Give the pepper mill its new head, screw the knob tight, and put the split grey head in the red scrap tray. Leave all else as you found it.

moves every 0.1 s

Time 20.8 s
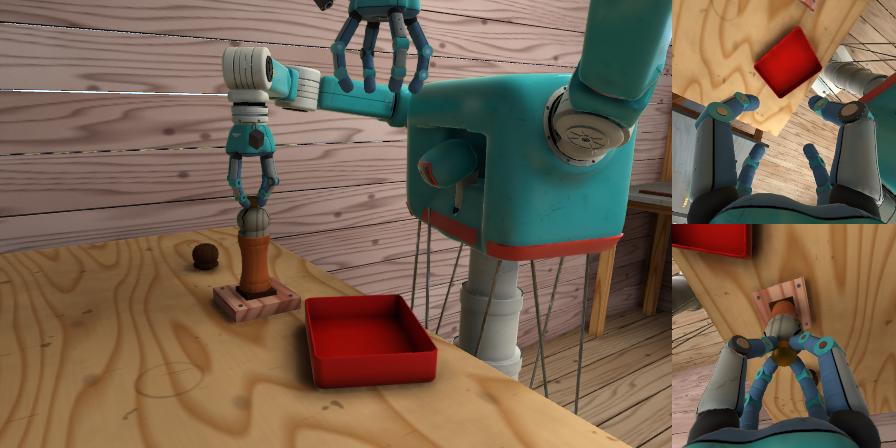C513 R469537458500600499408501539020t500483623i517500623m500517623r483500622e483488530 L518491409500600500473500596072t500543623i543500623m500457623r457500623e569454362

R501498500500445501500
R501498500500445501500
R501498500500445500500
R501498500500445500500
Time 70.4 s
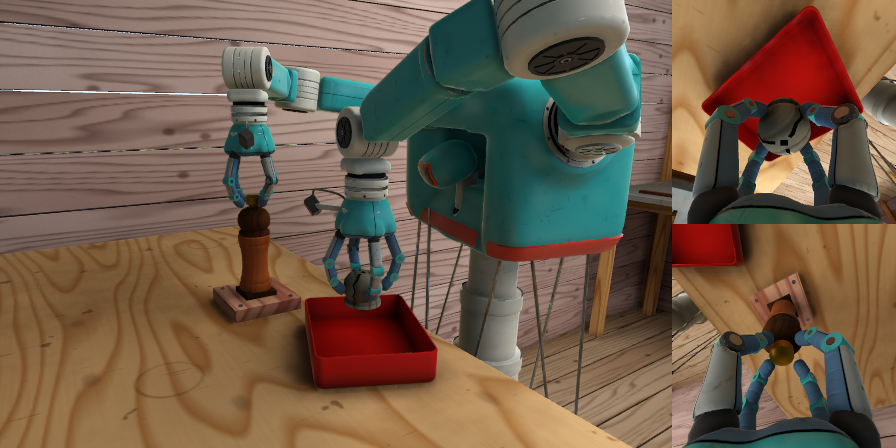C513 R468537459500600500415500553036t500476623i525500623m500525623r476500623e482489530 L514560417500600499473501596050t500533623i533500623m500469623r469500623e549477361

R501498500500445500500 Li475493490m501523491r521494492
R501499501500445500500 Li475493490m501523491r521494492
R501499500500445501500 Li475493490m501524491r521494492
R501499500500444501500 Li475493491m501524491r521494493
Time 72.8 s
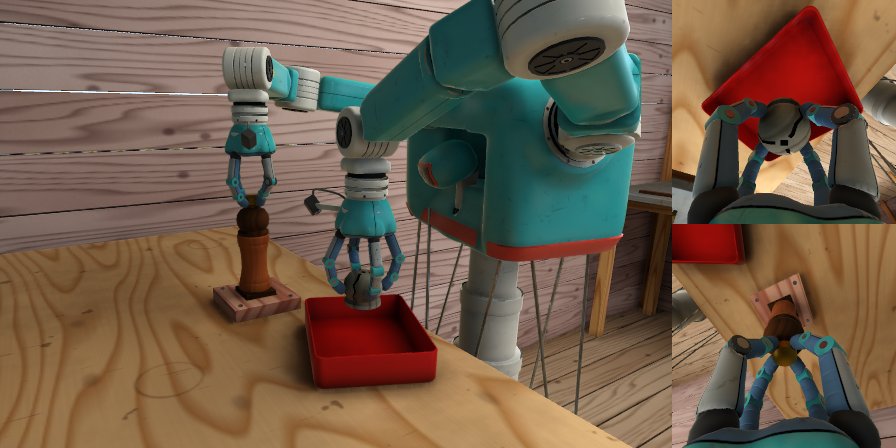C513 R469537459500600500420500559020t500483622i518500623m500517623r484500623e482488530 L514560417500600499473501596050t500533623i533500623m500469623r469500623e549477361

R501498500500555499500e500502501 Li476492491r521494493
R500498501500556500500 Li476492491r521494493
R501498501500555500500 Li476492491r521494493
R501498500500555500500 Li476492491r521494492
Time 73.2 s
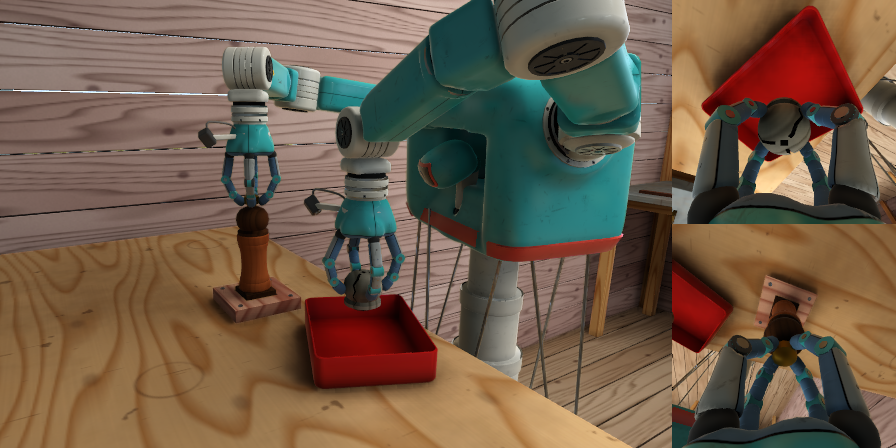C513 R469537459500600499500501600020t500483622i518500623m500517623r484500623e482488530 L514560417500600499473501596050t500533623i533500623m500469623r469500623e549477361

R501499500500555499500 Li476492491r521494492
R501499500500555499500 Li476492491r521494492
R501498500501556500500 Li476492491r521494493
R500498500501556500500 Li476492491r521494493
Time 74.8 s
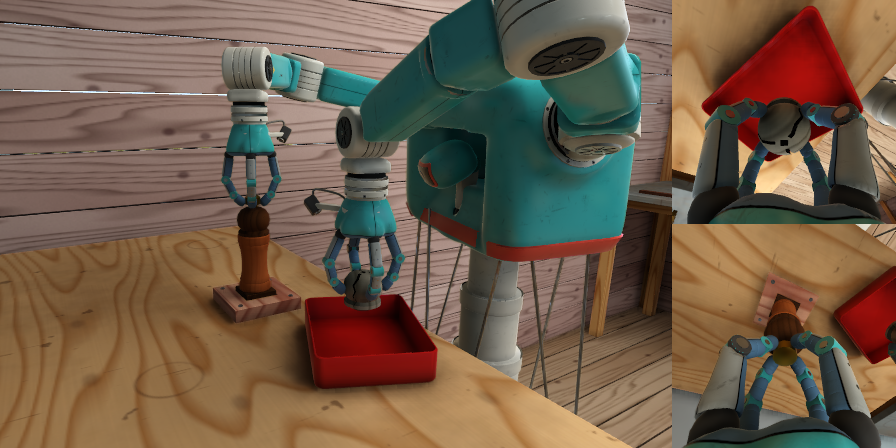C513 R468537459500600500521500402023t500482623i520500624m500519624r483500623e484482530 L514560417500600499473501596050t500533622i533500623m500469623r469500623e549477361

R501499501500456500500t500496499i503500499m500503499r497500499 Li476492491r521494493
R501499500500446501500t500494499i506500499m500505499r493500499 Li476492491r521494492
R501499500500445501500t500496500m500506499 Li476492491r521494492
R502499500500445501500t500497501i504500500 Li476492491r521494492
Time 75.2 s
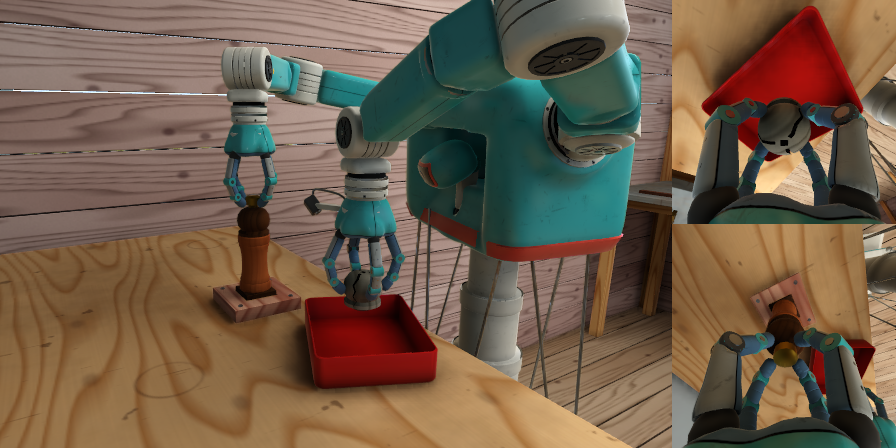C513 R468537459500600500579500439033t500477622i524500623m500523623r478500622e483484530 L514560417500600499473501596050t500533622i533500623m500469623r469500623e549477361

R501499501500445501500i501500500m500502500r497500501 Li476492491r521494493
R501498501500445500500 Li476492491r521494493
R501498500500445500500 Li476492491r521494492
R501499500499445501500 Li476492491r521494492
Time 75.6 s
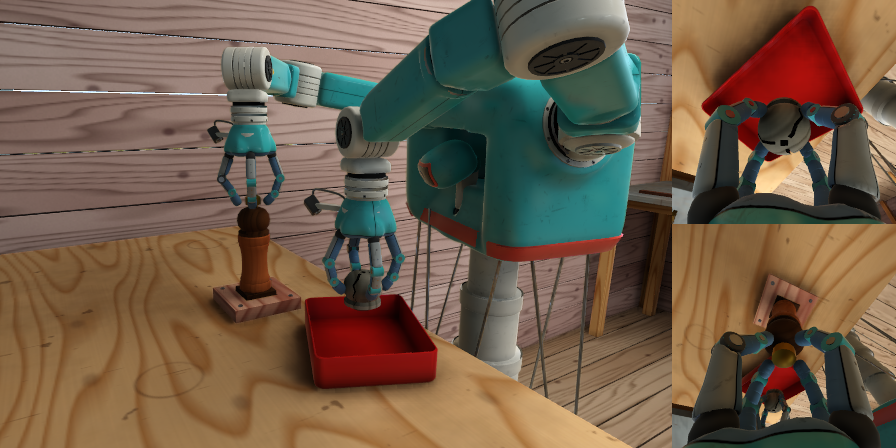C513 R468537459501600500596500527036t500475623i525500623m500525623r475500623e483486530 L514560417500600499473501596050t500533622i533500623m500469623r469500623e549477361

R501499500499444501500 Li476492491r521494492
R501498501500445500500 Li476492491m500524491r521494492
R501498500500445500500 Li476492491r521494492
R501499500500445501500 Li476492491r521494492
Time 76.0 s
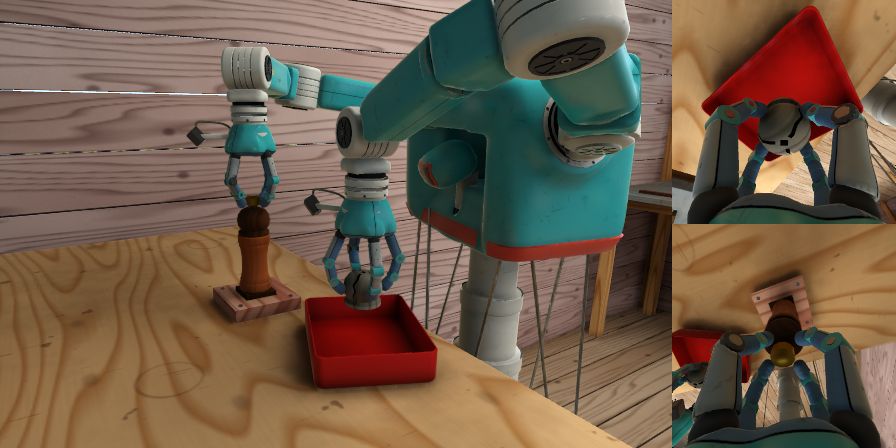C513 R468537459501600500553500585036t500475623i525500623m500525623r475500623e483487530 L514560417500600499473501596050t500533622i533500623m500469623r469500623e549477361

R501499500500445501500 Li476492491m500523491r521494492
R501498500500445501500 Li476492491r521494492
R501498500499445500500 Li476492491r521494492
R501499501500445500500 Li476492491r521494492
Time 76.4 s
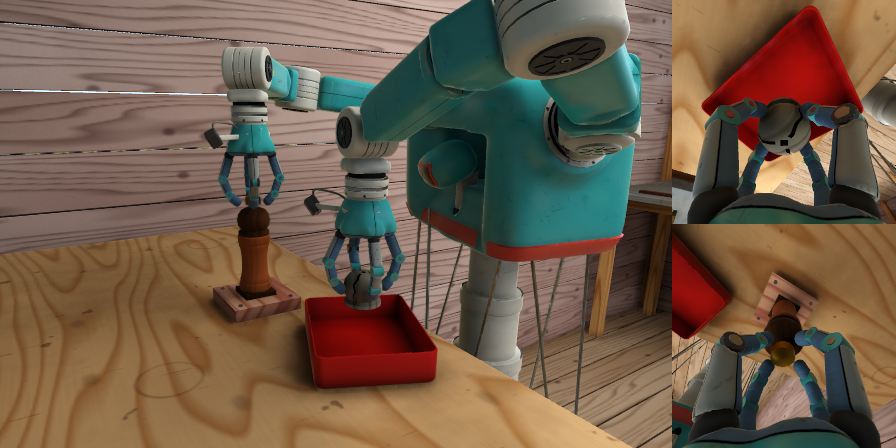C513 R468537459501600500463501593036t500475623i525500623m500525623r475500623e483488530 L514560417500600499473501596050t500533622i533500623m500469623r469500623e549477361

R501499501500444501500 Li476492491m500524491r521494492
R501498500499444501500 Li476492491r521494492
R501498500500445500500 Li476492491r521494492
R501499501500445500500 Li476492491m500523491r521494492
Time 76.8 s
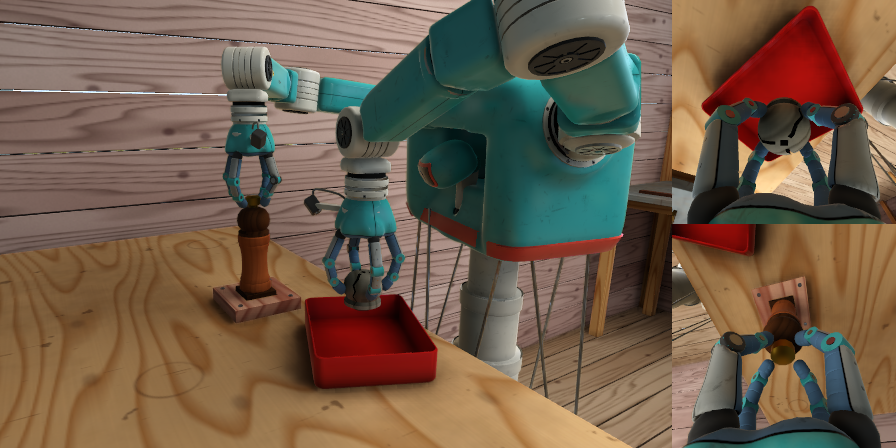C513 R468537459501600500406501535036t500475623i525500623m500525623r475500623e482489530 L514560417500600499473501596050t500533622i533500623m500469623r469500623e549477361

R501499500500445501500 Li476492491r521494492
R501499500500445501500 Li476492491r521494492
R501498500500445500500 Li476492491m500524491r521494492
R501498500500445500500 Li476492491r521494492
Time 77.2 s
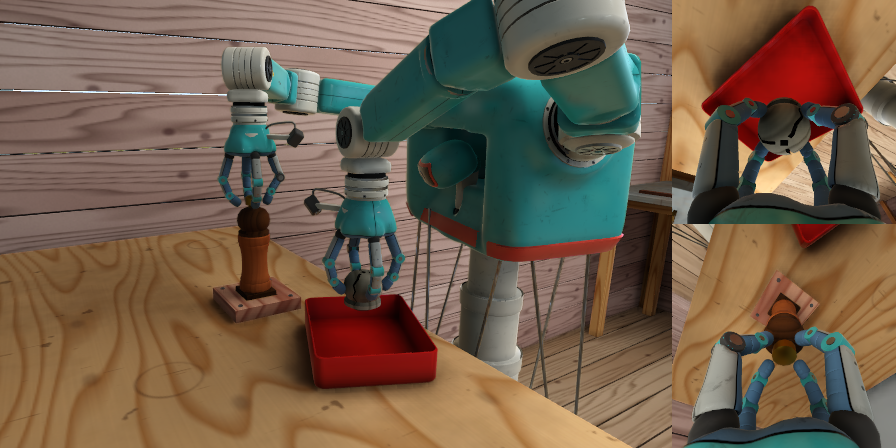C513 R468537459501600500411500454036t500475623i525500623m500525623r475500623e482490530 L514560417500600499473501596050t500533622i533500623m500469623r469500623e549477361

R501499500499444500500t500505500i495500500m500496501r506500500 Li476492491r521494492
R501499501499444501500 Li476492491m500523491r521494492
R501498501500454501500t500505500m500496500 Li476492491r521494492
R501498500500475500500t500505500i495500500m500494500r506500500 Li476492491r521494492
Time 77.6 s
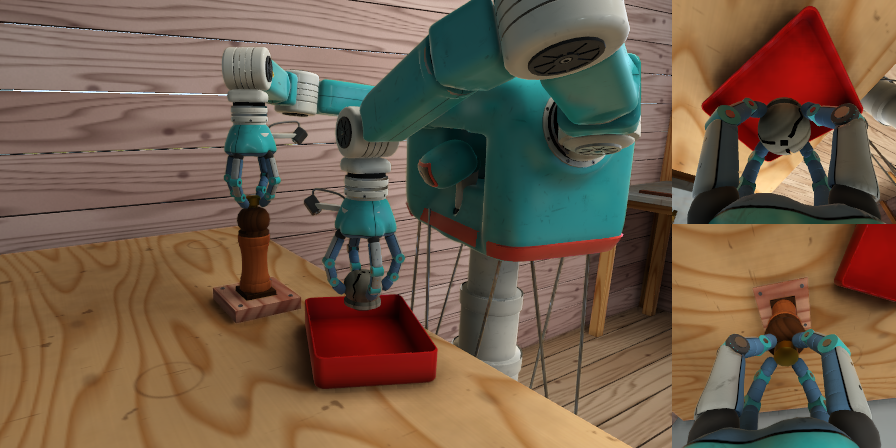C513 R468537459500600499461500408028t500480623i521500623m500522624r480500623e482491530 L514560417500600499473501596050t500533622i533500623m500469623r469500623e549477361

Rt500505500i495500500m500494500r506500500 Li476492491m500524491r521494492
Rt500505500i495500500r506500500 Li476492491r522494492
Rt500500499i500500499m500499500r506500500 Li476492491r522494492
R501499501500505501500t500508496i487500494m500487494r512500494 Li476492491m500523491r521494492
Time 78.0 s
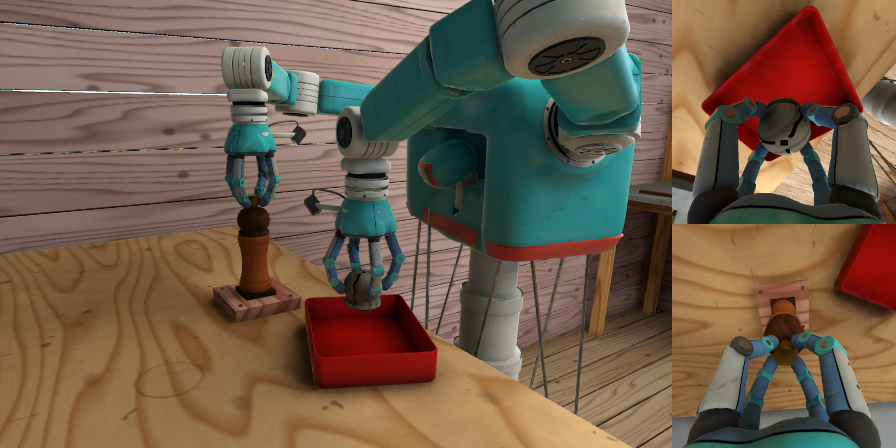C513 R468537459501600499466500406023t500482624i520500624m500519624r484500625e482491530 L514560417500600499473501596050t500533622i533500623m500469623r469500623e549477361

R501499501501515500500t500519489i473500483m500473483r526500482 Li476492491r521494492
R501499500501528500500t500524485i466500477m500467476r532500475 Li476492491r522494492
R501498500500542500500m500468478r530500477 Li476492491m500524491r522494492
R501498500500551500500t500522486i468500478r530500478 Li476492491r522494492
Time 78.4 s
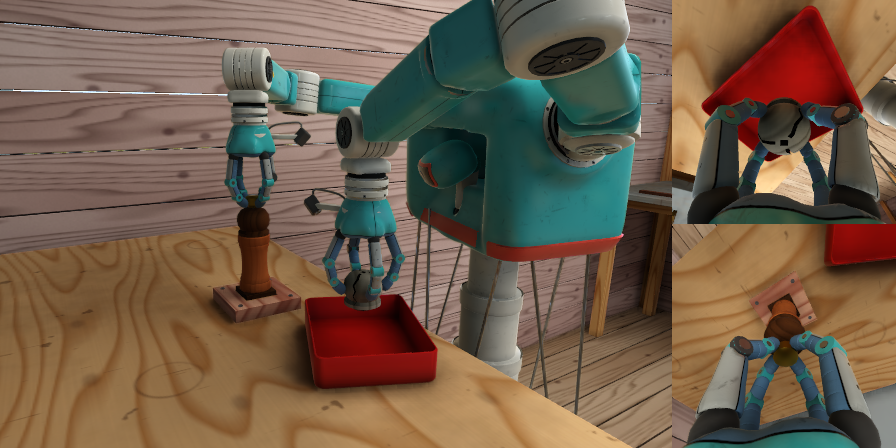C513 R468538459500600500425500434019t500485622i518500623m500517623r486500623e482490530 L514560417500600499473501596050t500533622i533500623m500469623r469500623e549477361

R501498500500555500500 Li476492491r522494492
R501498500500555500500 Li476492491m500523491r522494492
R500498501500555500500 Li476492491r522494492
R500498501500555500500 Li476492491r522494492
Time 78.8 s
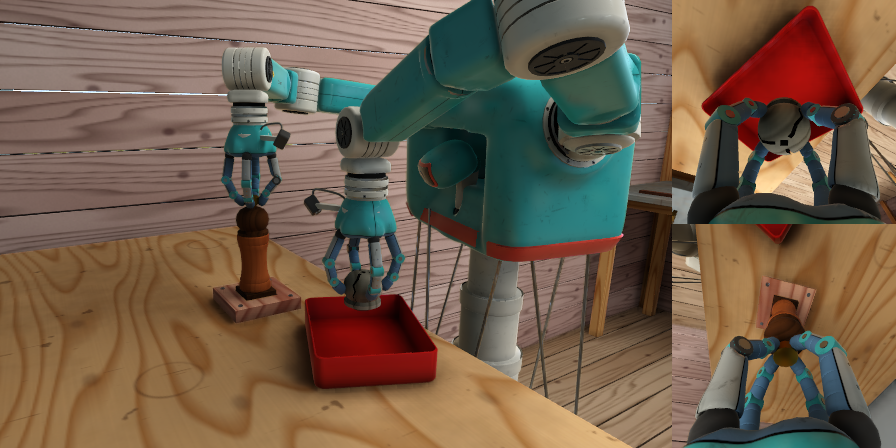C513 R468537459500600500401500511019t500485622i518500623m500517623r486500623e482489530 L514560417500600499473501596050t500533622i533500623m500469623r469500623e549477361

R501498500500556499500 Li476492491m500524491r522494492
R501498500500556499500 Li476492491r522494492
R501498500500555500500 Li476492491r522494492
R501498501500555500500 Li476492491m500523491r522494492
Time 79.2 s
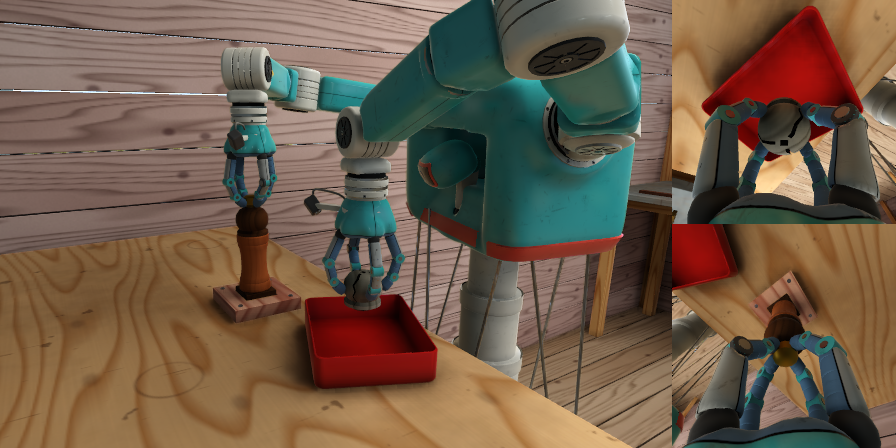C513 R468537459501600500442501581019t500485622i518500623m500517623r486500623e483489530 L514560417500600499473501596050t500533622i533500623m500469623r469500623e549477361

R501498501500555500500e500500502 Li476492491r522494492
R501498500500555500500 Li476492491r522494492
R501498500500555500500 Li476492491m500524491r522494492
R500498501500555500500 Li476492491r522494492
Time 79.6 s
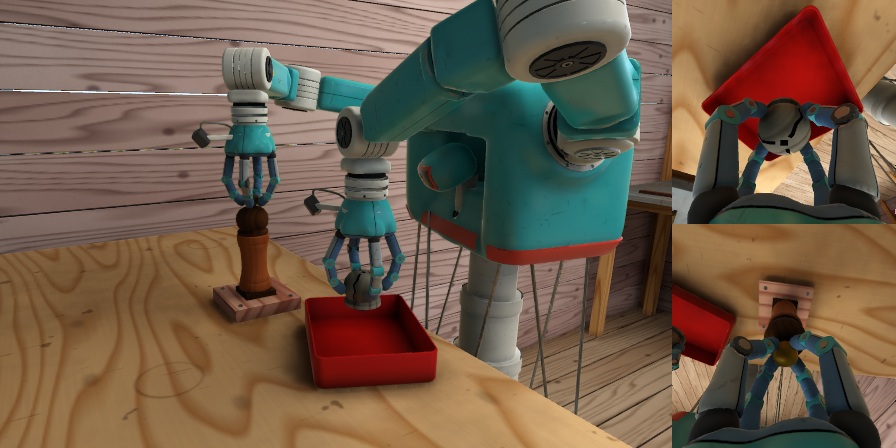C513 R468538459500600499521500598019t500485622i518500623m500517623r486500623e483488530 L514559417500600499473501596050t500533622i533500623m500469623r469500623e550478361

R501498501500556500500 Li476492491r522494492
R501498500500556499500 Li476492491m500523491r522494492
R501498500500555499500 Li476492491r522494492
R500498500501555500500 Li476492491r522494492
